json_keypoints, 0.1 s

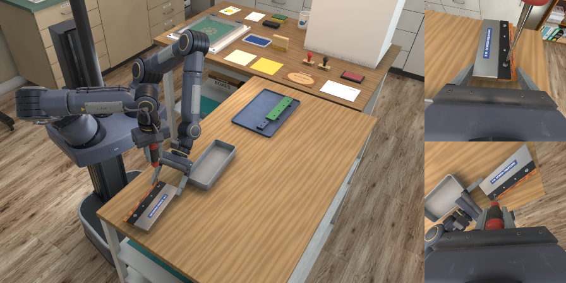R 490 -103 182, 0 -1 -100, -24 -97 1, 29. L 504 -81 23, 26 -78 -58, -95 -31 0, 96. Camera 1221 -571 996, -53 53 -66, 71 71 1
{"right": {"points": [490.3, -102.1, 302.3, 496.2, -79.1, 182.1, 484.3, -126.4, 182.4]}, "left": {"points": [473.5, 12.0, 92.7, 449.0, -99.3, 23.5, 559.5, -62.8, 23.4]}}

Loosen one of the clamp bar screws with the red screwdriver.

{"right": {"points": [491.0, -101.7, 307.6, 495.4, -93.5, 187.5, 485.9, -111.1, 187.6]}, "left": {"points": [473.5, 12.0, 92.8, 453.1, -97.9, 23.6, 555.1, -64.4, 23.5]}}
